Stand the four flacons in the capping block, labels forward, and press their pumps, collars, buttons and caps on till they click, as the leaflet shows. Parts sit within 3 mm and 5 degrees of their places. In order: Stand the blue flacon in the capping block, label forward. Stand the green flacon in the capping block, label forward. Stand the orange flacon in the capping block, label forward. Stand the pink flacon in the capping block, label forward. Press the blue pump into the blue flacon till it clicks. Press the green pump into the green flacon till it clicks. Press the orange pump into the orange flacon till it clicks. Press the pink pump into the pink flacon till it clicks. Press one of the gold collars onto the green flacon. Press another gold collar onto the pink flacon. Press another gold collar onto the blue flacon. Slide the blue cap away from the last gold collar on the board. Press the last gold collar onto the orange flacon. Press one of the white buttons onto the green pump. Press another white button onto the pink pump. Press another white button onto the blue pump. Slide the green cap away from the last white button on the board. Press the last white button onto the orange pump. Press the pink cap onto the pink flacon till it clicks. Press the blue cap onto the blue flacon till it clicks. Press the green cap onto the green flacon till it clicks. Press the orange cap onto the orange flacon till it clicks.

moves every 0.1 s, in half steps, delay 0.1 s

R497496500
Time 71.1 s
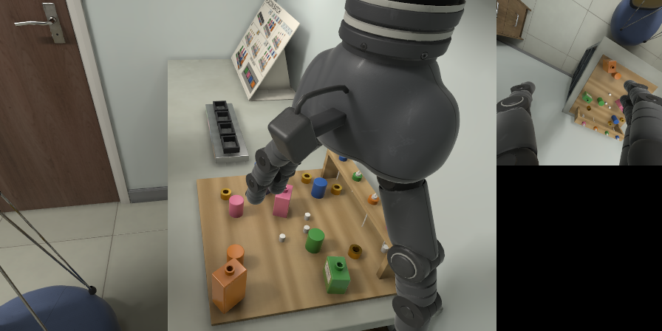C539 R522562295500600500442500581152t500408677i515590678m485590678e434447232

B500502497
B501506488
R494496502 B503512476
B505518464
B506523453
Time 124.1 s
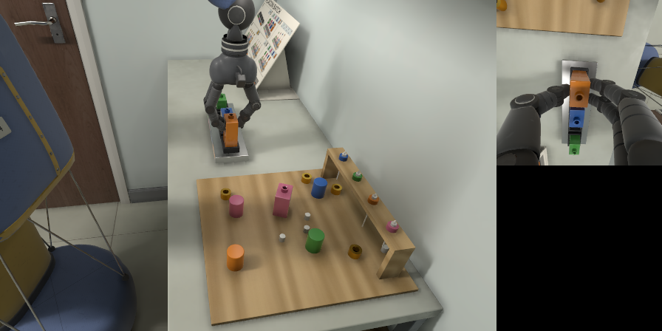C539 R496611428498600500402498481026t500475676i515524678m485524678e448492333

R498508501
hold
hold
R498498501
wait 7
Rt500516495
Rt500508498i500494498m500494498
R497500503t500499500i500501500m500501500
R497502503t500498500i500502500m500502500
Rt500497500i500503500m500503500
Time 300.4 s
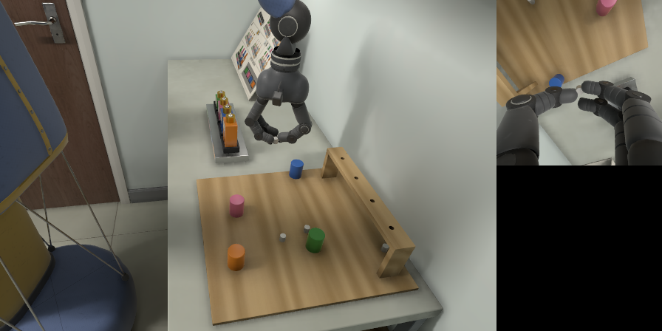C539 R522608408501600500404501527002t500486659i515512661m485509659e458491322

R450474595500484500500e502486560
R450472595501482502500e500486561
R450474595501482502500e499488562
R450474597501484502500e499488565
R450474597500484500500
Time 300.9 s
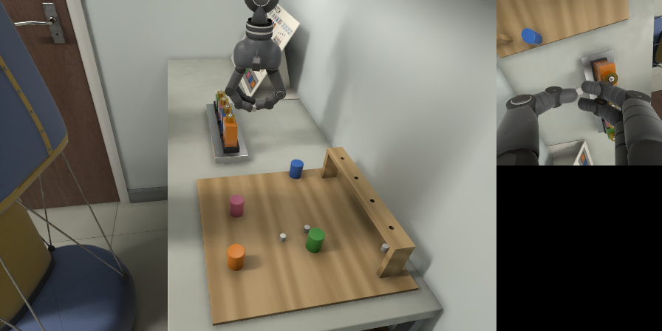C539 R509601434501600500401501511002t500486659i515512661m485509659e457486339

R450472597500482500500
R450474595500482500500
R450476595501484502500
R448476596501484502500e487490573
R451482593500482500500e484492575
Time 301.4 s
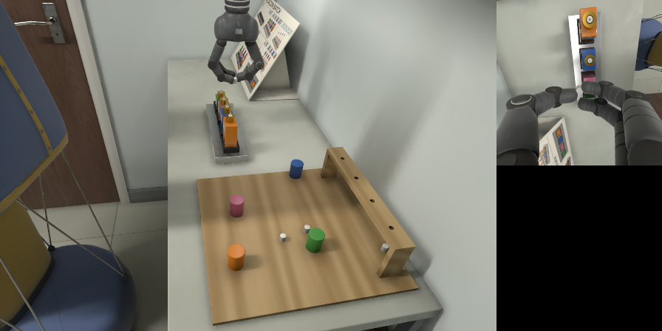C539 R496595460500600500400500496002t500486659i515512661m485509659e455482358

R453502589502484499500e491504572
R459528578502486499500
R471552555501490502500
R482566534501494502500
R492558515
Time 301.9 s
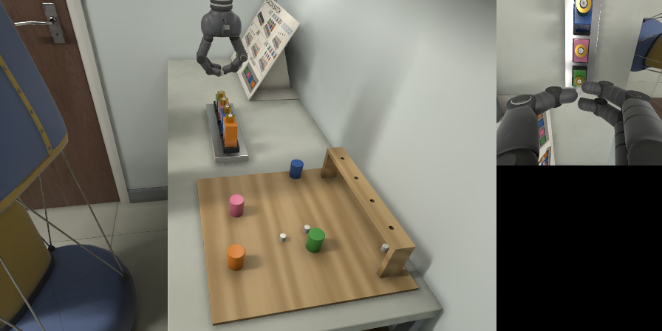C539 R486601480500600499401500483002t500486659i515512661m485509659e453484377

R495542504i500495497
R496524498
R496510498
R497502500
hold
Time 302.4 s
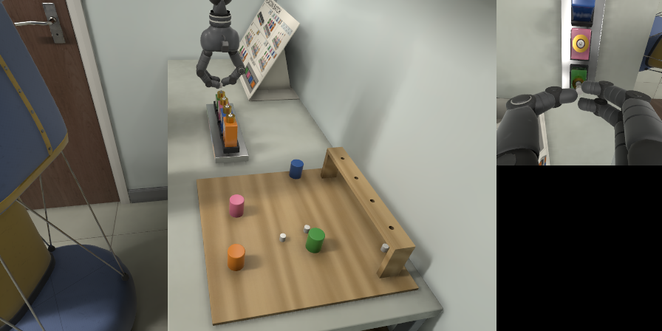C539 R486610481500600500402500482002t500486659i515512661m485509659e457490379

hold
hold
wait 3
R500500500496500501500
R500502500493500501500
R498504501490500501500
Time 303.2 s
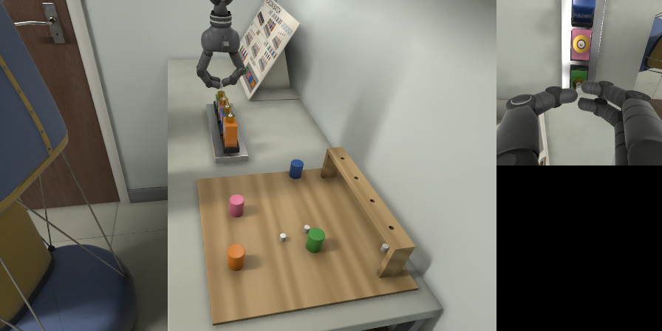C539 R486611481499600498402499482002t500486659i515512661m485509659e457490381

R500504500490500501500
R500506500493500501500
R499510498496500501500
hold
R499502498
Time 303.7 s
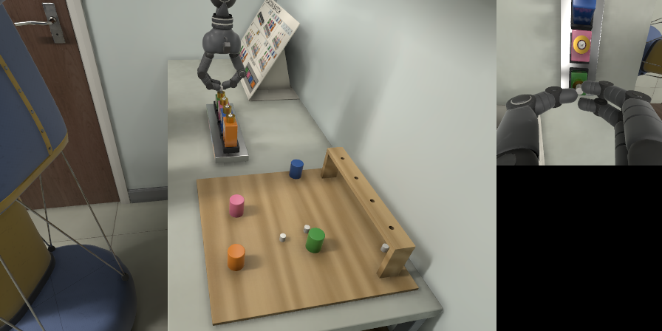C539 R486613481498600492402497482002t500486659i515512661m485509659e455490387

Rt500501500i500496498
R497498500m500501501
Ri500497499
Rt500501500i500499500m500500501
Rt500499500i500501500m500500499
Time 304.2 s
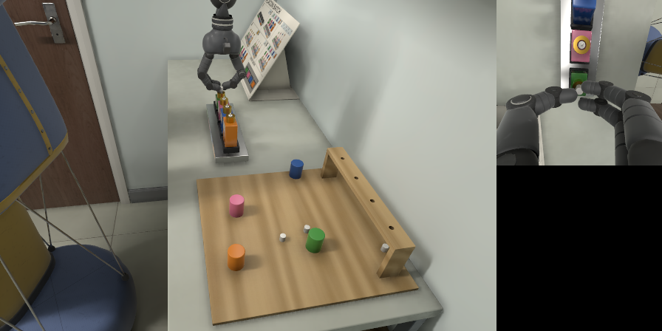C539 R486613481498600492402497482003t500485659i515512661m485509659e456491387

Rt500498500i500502500m500502499
Rt500496499i500504499m500504499
Ri500503500m500504500
Rt500498500i500503500m500504501
Ri500501500m500504501
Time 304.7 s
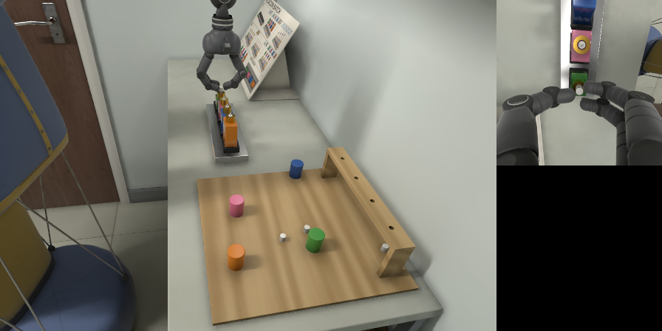C539 R486613481498600492402497482010t500482658i515516660m485513659e456491387

R497494500
R497486500
R497478500
R498478501504500499500
R498482501509500498500
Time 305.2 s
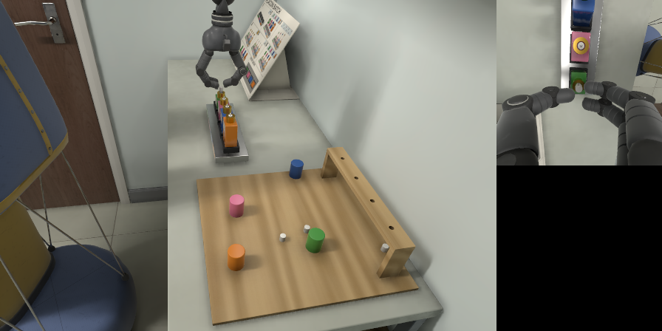C539 R486610481499600492402497482012t500481659i515517660m485516660e455489387

R499490498509500498500
R499496498509500498500
R497498500507500499500
hold
hold
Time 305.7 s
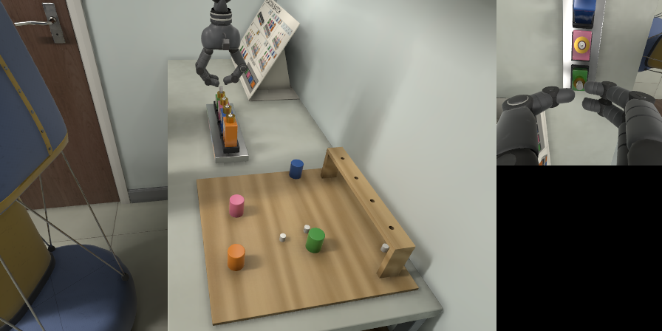C539 R486608481500600500402500482012t500481659i515517660m485516660e457489379

hold
hold
hold
R497500500
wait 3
Rt500506500i500495500m500496501
hold
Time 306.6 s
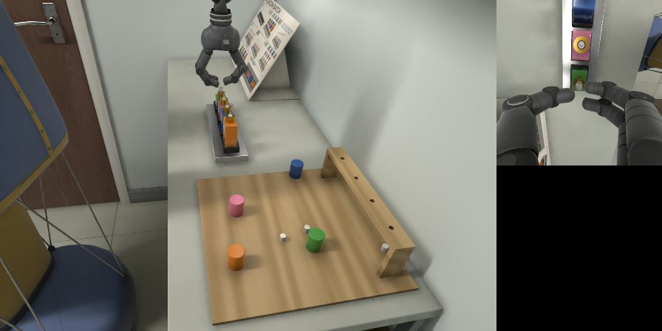C539 R486609481500600500402500482012t500481659i515517660m485516660e457490379

Ri500495500m500495500
Rt500504500i500494500m500495500
Rt500504500i500495500m500495500
Rt500504500i500496500m500496500
R499502498t500500499i500499499m500499499
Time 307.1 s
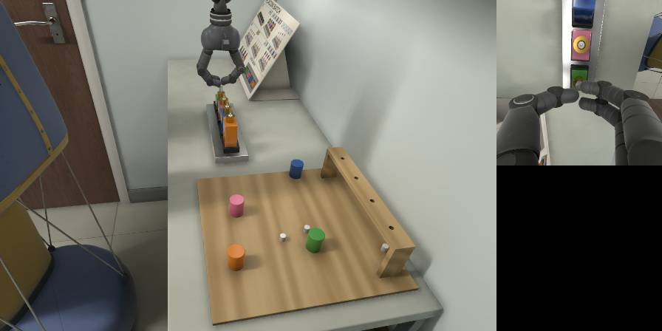C539 R486609481500600500402500482000t500489659i515509661m485509660e457490379

R499506498t500502498i500497498m500497498
R498512501t500504497i500495498m500496498e503504503
R498514501t500505497i500495498m500495498
R498518501t500504498
R498526501
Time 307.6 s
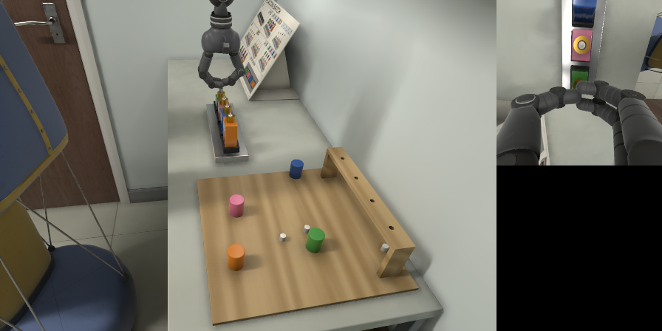C539 R486611481500600500402500483000t500492656i515504658m485505659e457490379

R498528501
hold
hold
R497516503
R496508501t500498502i500502503m500502500
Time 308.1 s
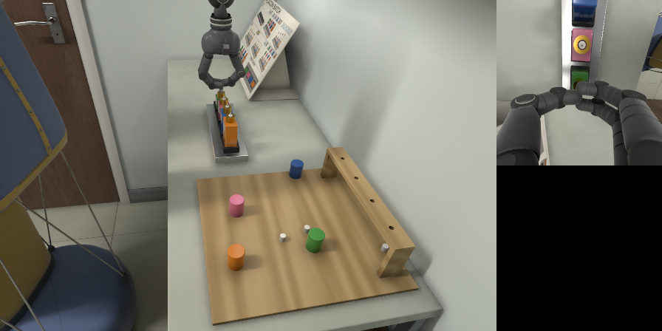C539 R486612481500600500402500483000t500493654i515504655m485505658e458491380

R497502500t500492504i500509504m500509502
R497494500t500487504i500514504m500514502
R497474500t500486504i500516504
R499450496t500488503i500514503
R505426482502502499500t500496501i500505501
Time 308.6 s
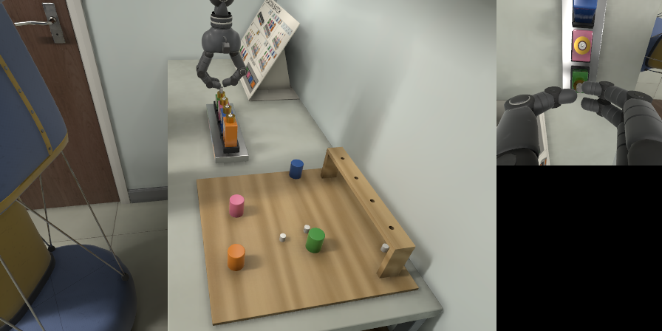C539 R487610480500600499402500482010t500482658i515515659m485516660e457489379

R514420464502504499500
R525436441501506502500t500502500i500498500e487466445
R535466421498506501500
R540490409500508500500t500501500
R541508408500510500500
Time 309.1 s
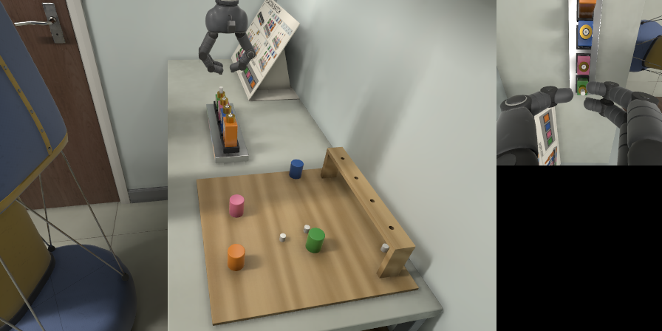C539 R492594468500600500401500486017t500479659i515520660m485519660e453480367

R542514405498510501500
R540516409498510501500
R541516408499510498500e506508431
R540516409499508498500e501508435
R540516409499508498500e503512436
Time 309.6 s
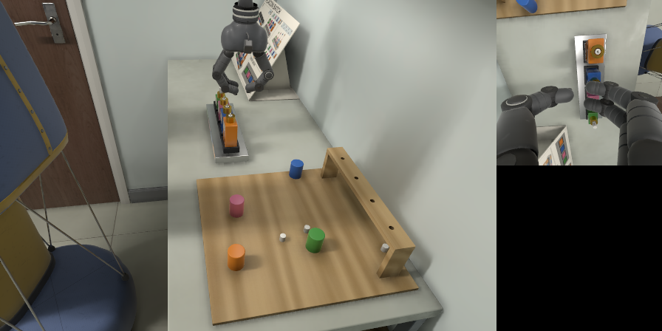C539 R503598442500600501400500495017t500479659i515519660m485519660e455482345

R541516408500510500500e504514438
R541516408498510501500
R541516408497510500500
R540516409499510498500
R540514409499510498500
